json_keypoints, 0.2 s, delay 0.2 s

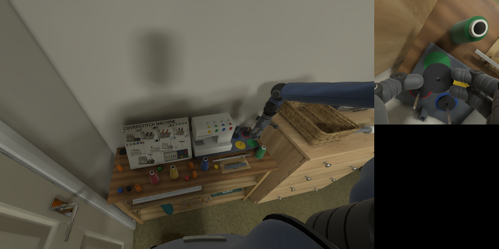R 661 -647 111, 0 1 -100, -48 88 1, 43, tips 0 -33 159, 15 33 160, -15 33 161. Base. Camera 135 -28 881, 69 -15 -71, -22 -98 -1
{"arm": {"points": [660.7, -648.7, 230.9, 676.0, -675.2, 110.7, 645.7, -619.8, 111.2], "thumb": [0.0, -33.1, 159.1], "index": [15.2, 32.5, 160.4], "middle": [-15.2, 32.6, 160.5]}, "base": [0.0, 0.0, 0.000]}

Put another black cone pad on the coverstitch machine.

{"arm": {"points": [660.6, -648.1, 220.6, 672.4, -668.1, 100.4, 649.2, -625.8, 100.8], "thumb": [0.0, -24.8, 156.1], "index": [15.2, 27.0, 158.6], "middle": [-15.2, 26.9, 158.2]}}
